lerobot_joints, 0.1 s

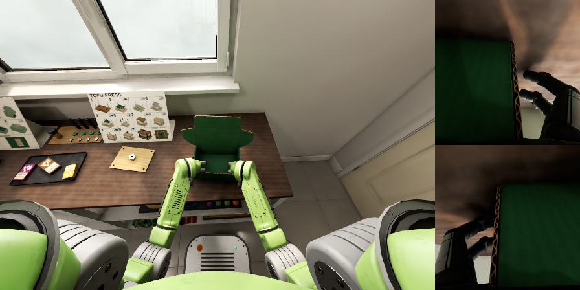R joints -17 -28 40 88 145 85 87, 495 -113 15, 52 -2 -86, 5 100 1, 9, tips 18 -16 129, 18 9 128, -18 9 128, -18 -16 128. L joints -14 -23 32 93 147 86 78, 506 126 15, 52 0 -86, 2 100 2, 44, tips 19 32 134, 18 -28 132, -18 -31 133, -18 29 134. Torso joints 728. Base. Head 0 54. Camera 103 0 765, 59 0 -81, 0 -100 0
{"right_j1.pos": -17.3, "right_j2.pos": -27.8, "right_j3.pos": 40.2, "right_j4.pos": 88.4, "right_j5.pos": 145.2, "right_j6.pos": 84.7, "right_j7.pos": 86.9, "right_grip.pos": 7, "right_thumb_x.pos": 18.3, "right_thumb_y.pos": -16.3, "right_thumb_z.pos": 129.2, "right_index_x.pos": 18.4, "right_index_y.pos": 8.8, "right_index_z.pos": 127.8, "right_middle_x.pos": -18.4, "right_middle_y.pos": 9.2, "right_middle_z.pos": 127.5, "right_ring_x.pos": -18.4, "right_ring_y.pos": -16.2, "right_ring_z.pos": 127.9, "left_j1.pos": -13.8, "left_j2.pos": -22.6, "left_j3.pos": 32.4, "left_j4.pos": 92.7, "left_j5.pos": 147.3, "left_j6.pos": 85.9, "left_j7.pos": 77.8, "left_grip.pos": 35, "left_thumb_x.pos": 18.6, "left_thumb_y.pos": 31.7, "left_thumb_z.pos": 133.9, "left_index_x.pos": 18.4, "left_index_y.pos": -27.8, "left_index_z.pos": 131.8, "left_middle_x.pos": -18.4, "left_middle_y.pos": -31.1, "left_middle_z.pos": 133.3, "left_ring_x.pos": -18.4, "left_ring_y.pos": 28.8, "left_ring_z.pos": 133.8, "t1.pos": 727.7, "forward.pos": 0.0, "left.pos": 0.0, "turn_left.pos": 0.0, "pan.pos": -0.1, "tilt.pos": 54.0}

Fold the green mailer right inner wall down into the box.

{"right_j1.pos": -17.0, "right_j2.pos": -29.8, "right_j3.pos": 46.4, "right_j4.pos": 88.9, "right_j5.pos": 142.2, "right_j6.pos": 92.2, "right_j7.pos": 82.9, "right_grip.pos": 16, "right_thumb_x.pos": 18.3, "right_thumb_y.pos": -23.3, "right_thumb_z.pos": 129.8, "right_index_x.pos": 18.4, "right_index_y.pos": 19.4, "right_index_z.pos": 128.8, "right_middle_x.pos": -18.4, "right_middle_y.pos": 18.6, "right_middle_z.pos": 128.5, "right_ring_x.pos": -18.4, "right_ring_y.pos": -24.2, "right_ring_z.pos": 128.9, "left_j1.pos": -12.4, "left_j2.pos": -20.7, "left_j3.pos": 32.4, "left_j4.pos": 97.0, "left_j5.pos": 147.2, "left_j6.pos": 94.4, "left_j7.pos": 70.1, "left_grip.pos": 44, "left_thumb_x.pos": 18.6, "left_thumb_y.pos": 33.4, "left_thumb_z.pos": 134.2, "left_index_x.pos": 18.4, "left_index_y.pos": -37.5, "left_index_z.pos": 134.4, "left_middle_x.pos": -18.4, "left_middle_y.pos": -34.8, "left_middle_z.pos": 133.5, "left_ring_x.pos": -18.4, "left_ring_y.pos": 35.2, "left_ring_z.pos": 133.8, "t1.pos": 729.5, "forward.pos": -0.1, "left.pos": 0.1, "turn_left.pos": 0.0, "pan.pos": -0.1, "tilt.pos": 54.0}
